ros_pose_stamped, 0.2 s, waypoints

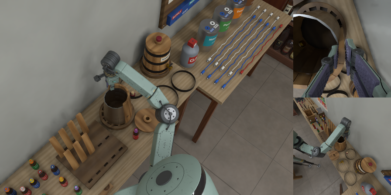R 793 29 188, 9 1 -100, 99 9 9, 12. Base. Camera -23 193 1496, 46 -21 -86, -33 -94 6
pose: {position: {x: 0.7928, y: 0.0289, z: 0.1883}, orientation: {x: 0.675, y: 0.736, z: 0.034, w: 0.028}}
gripper: {position: 0.0124}
base: {forward: 0.0000, left: 0.0000, turn_left: 0.000}

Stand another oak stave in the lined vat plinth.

pose: {position: {x: 0.7924, y: 0.0285, z: 0.1884}, orientation: {x: 0.678, y: 0.733, z: 0.032, w: 0.032}}
gripper: {position: 0.0267}
base: {forward: -0.0001, left: 0.0001, turn_left: 0.000}
